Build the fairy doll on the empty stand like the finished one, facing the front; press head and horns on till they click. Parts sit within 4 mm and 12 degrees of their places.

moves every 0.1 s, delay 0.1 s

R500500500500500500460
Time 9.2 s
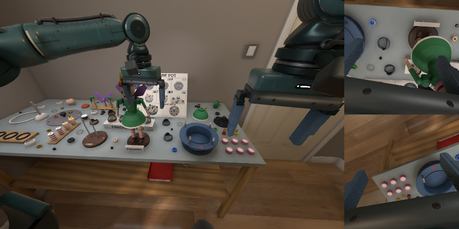C533 R543541295500600499403500522110e607498257 L472547341500600499402500522110e408504305

R503501501500503500460 L503497505504501498500
R507504502501507500460 L508493514511503496500
R513507504502512500460 L516484524520505493500
R519509506503517501460 L523474533528507490500
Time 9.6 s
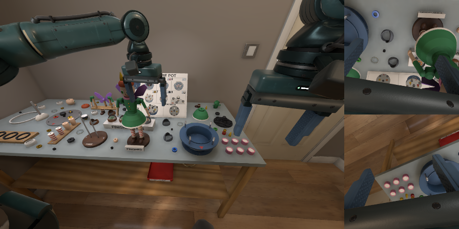C533 R545542295500600500404500529085e608498256 L474546345504599510403501524110e408504305

R522511507504521501462 L528464536532509488500
R522511507504522501500 L530457534533511488500e497493494
R521511507503521501500 L532450529533512488500e498492493
R521511507503521502500 L532444524533513489500e498494495
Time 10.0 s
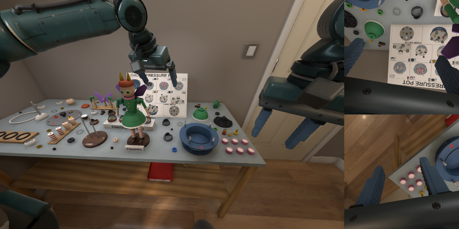C533 R554546298500600505417497556049e613502251 L486530360523583550408502539110e407502303

R521511506503521502500 L532441518533513489500e499496496
R521510506503521502500 L532437511533514490500e499496497
R520510506503521503500 L531435503533514491500e499497497
R520510507503521503500 L530434496533515491500e500497498
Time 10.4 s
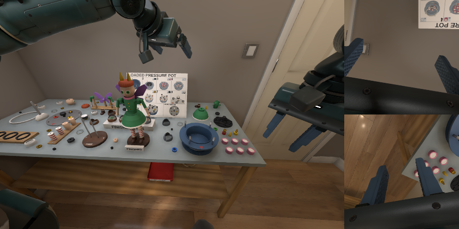C533 R563551301499600510438492578042e618506246 L499505366546548575417492555110e407500301

R521510506503521503500 L529434489533515492500e500499499
R520509506503521503500 L527434482534515493500e502499500
R520510506503521503500 L526437474534515494500e502500501
R520510506503521504500 L524440467533515495500
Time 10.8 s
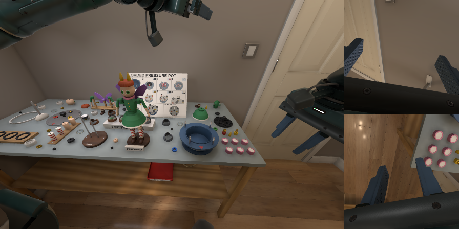C533 R571555304498599515465486593042e622510241 L511477361565504576428471563110e407498301

R520509506503521504500 L522445461533515496500
R520509506503521504500e506508488 L521451456534515497500
R520509507502521504500e505507489 L518458452534514498500
R520509507502521504500e505508490 L516465449534514499500
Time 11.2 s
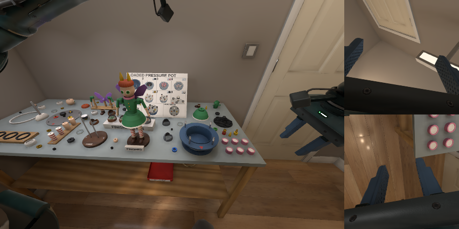C533 R579559306498598519496481598042e625514236 L521454344579469553440443557110e409500303

R520509506503520505500e505510490 L514473446534513500500
R520509506503520505500 L513480446534513501500
R521509506503521505500 L512489445535512502500
R521508506502521505500 L511498447535511503500
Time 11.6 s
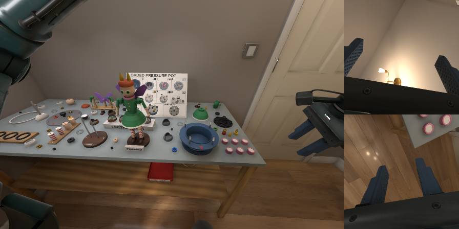C533 R588563309497597524526478594042e627518232 L527444321587453517450420533110e413504307

R521508506502521505500 L510508450535510505500
R520509506503520505500 L510517453535510506500
R521509506503520505500 L510526459535509507500
R521508506503521505500 L511534466535507509500
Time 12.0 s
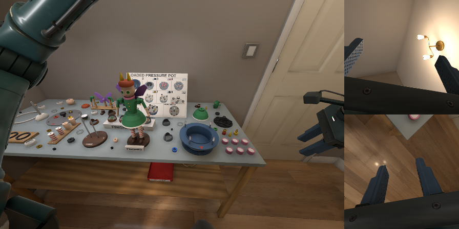C533 R597567311498596528555478581042e629522228 L532449301590461481460409495110e417507311

R522508505503521505500 L510541474535506510500
R522508505503520505500 L510547481534505511500
R522508506503520506500 L510553492533503513500
R522508506503521506500 L510558502533501515500
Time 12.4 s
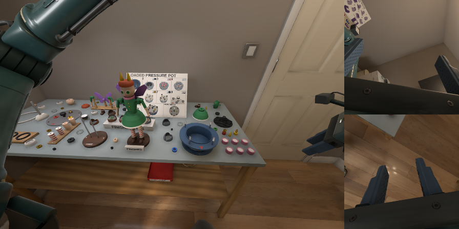C533 R606570314500595532578480560042e630526225 L536467291591491461471417453110e419506311

R522508505503521506500e500501495 L508561513533499517500
R523508504502520505500e500501496 L506563523532498518500
R523507505503520505500 L503563532530496519500
R523508505503520506500 L501561540527494520500
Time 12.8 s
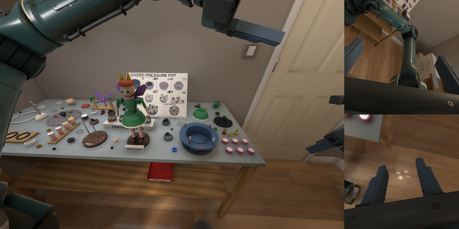C533 R615573316502593535593485533042e630527223 L539492298589531467490443419110e420502309

R523508504503520506500 L497557545525493521500
R524507504503521506500 L492553549523492521500e507483491
R524508503503521505500 L487550552520490521500
R524508503503520505500 L483547553518489522500
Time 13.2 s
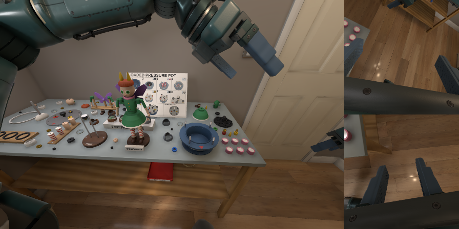C533 R625577318505592539600493503042e630530221 L536516317576564492511475404110e422496306

R522507502503517505500 L483539548515489520500
R517505502502514504500 L485528537511491516500
R510503501501509502500 L489516522506494510500
L495507509503497504500
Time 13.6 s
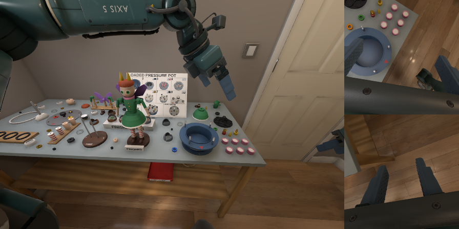C533 R633580318509591540598500479042e631531221 L529531335556581515528498404110e427492304

hold
R500500500
hold
hold
R509500501501502501500 L494484501499499499500
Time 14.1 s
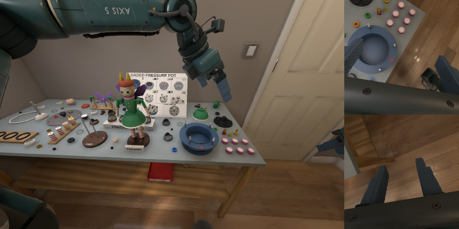C533 R634580319509591540598500478042e631531221 L529532336555582517530500405110e427491303

R519500504501504501500 L486469503500497499500
R531500506500506500500 L476459506501495498500e483490486
R538500508500507500500 L467459508501494497500
R535500507500507500500 L458465510501492497500
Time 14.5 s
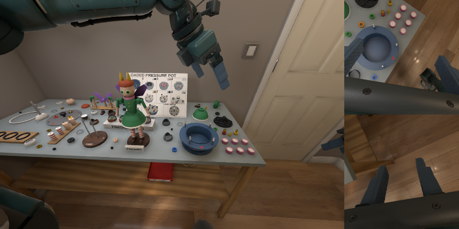C533 R641580320511591540596501473042e630531223 L523521337555581520533500406110e424489300

R525500505501506500500 L452474512501491497500
R513499502 L447484513502490496500
L445492513502489496500e458511482
R501500500 L444497513502489496500e459514481
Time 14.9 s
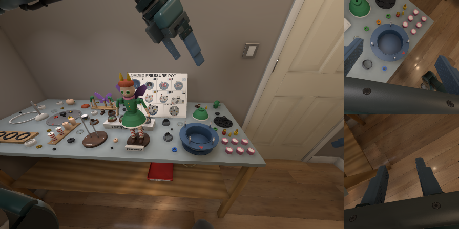C533 R652580322514591540594501465042e630530226 L504510342557577528545500411110e409490294

L444498514502489496500e462517481
L444499514502489496500
L444499514503489497500
L444499513503489497500
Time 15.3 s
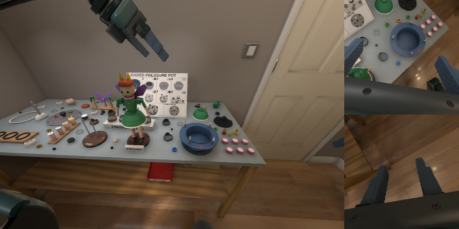C533 R653580322514591540594501465042e630530226 L480508347556573540559499419110e392497286

L445499513503489497500
L450499512503490497500
L458499510502492498500
R500500500 L476500506501495499500
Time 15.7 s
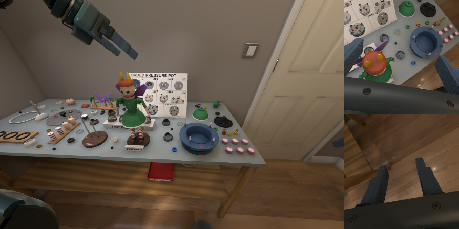C533 R653580322514591540594501465042e630530226 L457508352552568551570499429110e381508280

L492500502
hold
hold
hold
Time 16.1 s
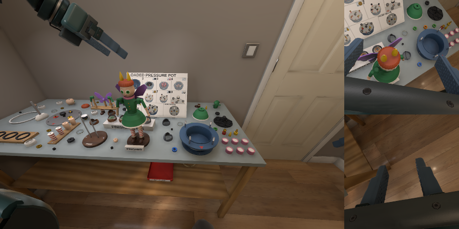C533 R653580322514591540594501465042e630530226 L451508353551567554573499432110e378511278

B502501506
B505502517
B510503531
B513504543
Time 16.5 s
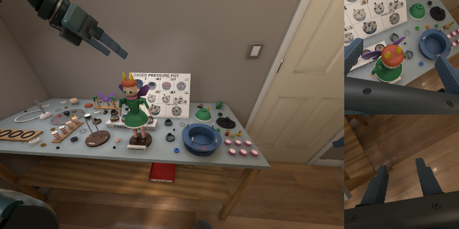C533 R653580322514591540594501465042e630530224 L451508353551567554573499432110e379510279

L500500501 B516506554
B519507563
B522508570
B523508575
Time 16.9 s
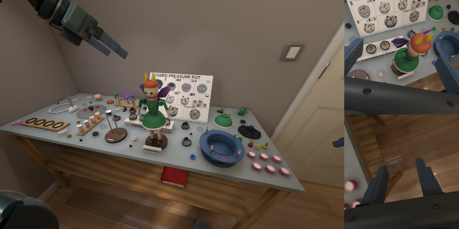C533 R653579322514591540594501465042e630530222 L451508354551567554573499432110e380510280

B524509578
B524509579
B524510578
B522509575
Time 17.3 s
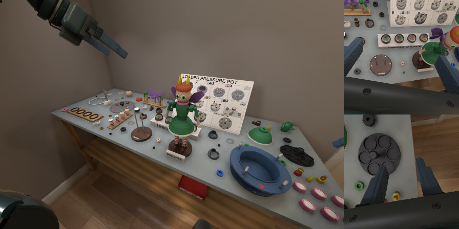C533 R653580322514591540594501465042e630530221 L451508354551567554573499432110e380510280

B521508570
B519507562
B516506553
B513504542
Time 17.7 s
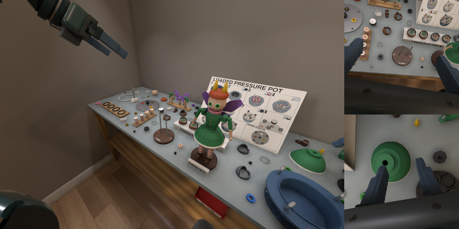C533 R653580322514591540594501465042e630530223 L451508354551567554573499432110e380510280

R500499499500500500500 B509503531
B505502518
R500500500
hold
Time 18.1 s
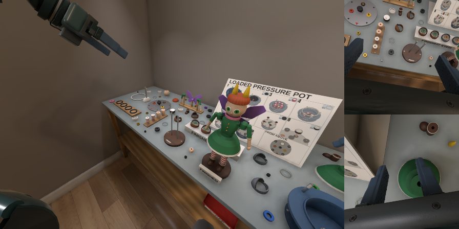C533 R653580322514591539594500465042e630530226 L451508354551567554573499432110e379510278

hold
hold
hold
R518500499500504500500
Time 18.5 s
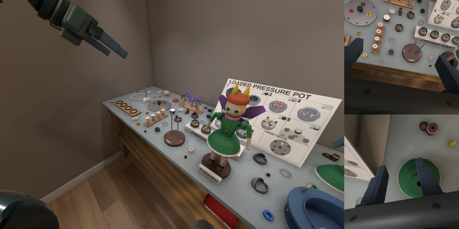C533 R653580322514591539594501465042e630530226 L451508354551567554573499432110e379510278

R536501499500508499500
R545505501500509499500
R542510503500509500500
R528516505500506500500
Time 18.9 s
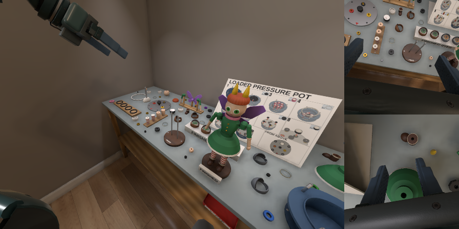C533 R667581322518591538590500456042e630530230 L451508354551567554573499432110e378510278

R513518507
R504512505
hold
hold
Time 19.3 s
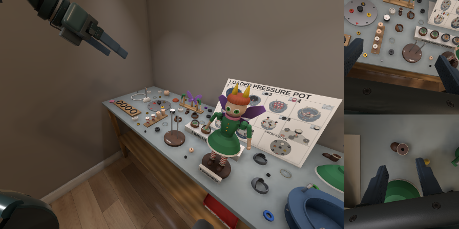C533 R672587324520591537588500453042e629531236 L451508354551567554573499432110e378510278

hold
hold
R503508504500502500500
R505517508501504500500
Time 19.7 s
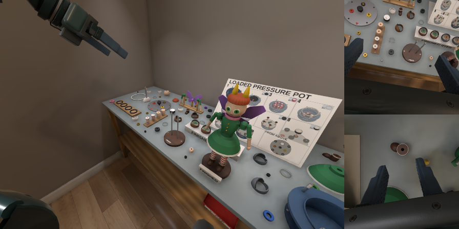C533 R672587325520591537588500453042e629531236 L451508354551567554573499432110e378510278

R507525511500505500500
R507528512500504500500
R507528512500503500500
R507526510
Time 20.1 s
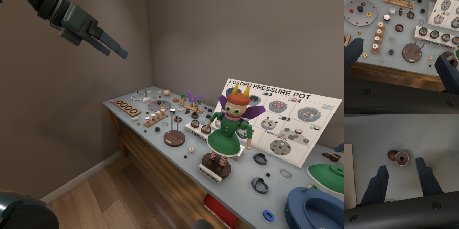C533 R675597329522591536585500447042e627534243 L451508354551567554573499432110e378510278

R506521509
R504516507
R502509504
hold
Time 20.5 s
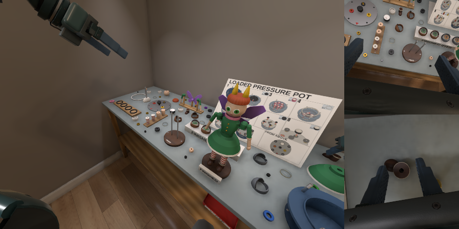C533 R677606332522591536585500447042e625539251 L451508354551567554573499432110e378510278

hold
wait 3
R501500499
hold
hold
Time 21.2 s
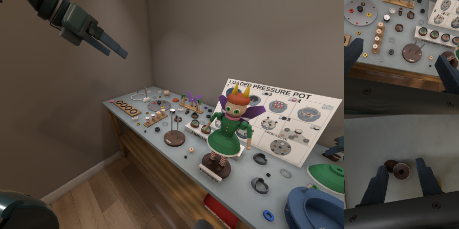C533 R677606332522591536585500447042e625539251 L451508354551567554573499432110e378510278

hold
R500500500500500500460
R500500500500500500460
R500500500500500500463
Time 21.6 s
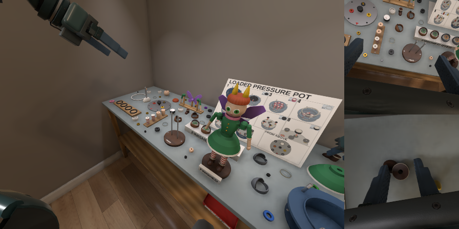C533 R678606332522591536585500447032e625539251 L451508354551567554573499432110e378510278

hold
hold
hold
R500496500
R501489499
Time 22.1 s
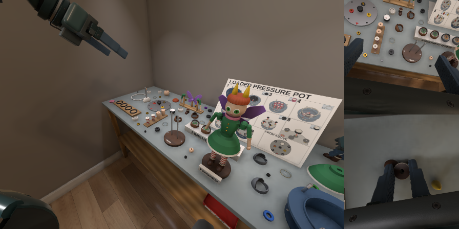C533 R678606332522591536585500447022e625539251 L451508354551567554573499432110e378510278

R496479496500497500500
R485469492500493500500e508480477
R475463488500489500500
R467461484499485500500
